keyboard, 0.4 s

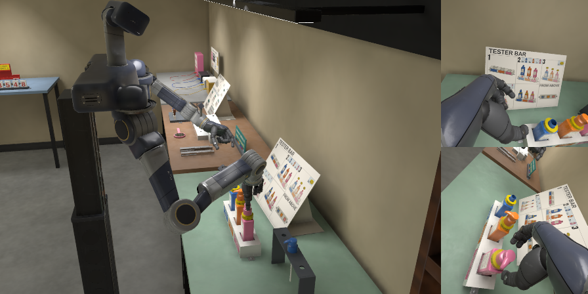R 96 744 1282, 1 100 -1, 7 1 100, 52, tips 15 13 124, 23 80 125, 6 81 125, -10 41 64, -22 39 59. L 15 669 1649, 26 67 -70, -94 0 -35, 37, tips 15 -11 124, 15 -83 125, 6 -43 74, -10 -41 66, -22 -39 59. Base. Camera 1797, 0 38 93, 100 1 0

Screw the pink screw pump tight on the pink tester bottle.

R> d1 q39 x1 ring 0 -1 1
